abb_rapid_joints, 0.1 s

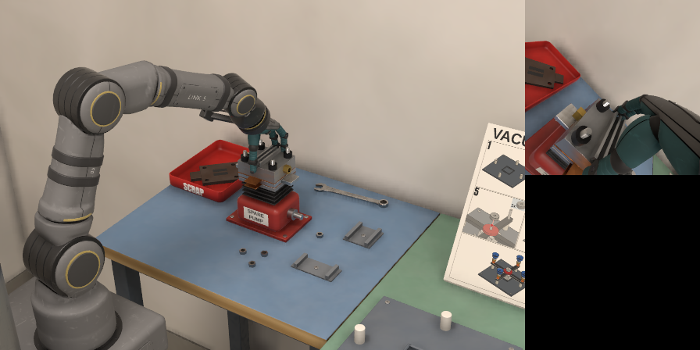R joints 10 13 -1 102 14 29 -20, 546 -59 969, 0 0 -100, 100 -1 0, 76, tips 12 -4 104, 18 85 105, 4 85 105. Torso joints 489. Camera -676 -940 1847, 69 50 -52, 57 -82 -4
MoveAbsJ [9.6,12.9,-1.3,102.0,13.8,29.3,-20.1], vmax, fine, tool0;
g_MoveTo 76.0;
Set_thumb [12.4,-3.8,104.3];
Set_index [18.0,84.8,105.0];
Set_middle [3.7,84.8,105.5];
Set_torso [488.9];

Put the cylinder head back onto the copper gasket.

g_MoveTo 80.6;
Set_thumb [12.4,-10.8,103.3];
Set_index [18.1,89.8,104.1];
Set_middle [3.7,89.8,105.5];
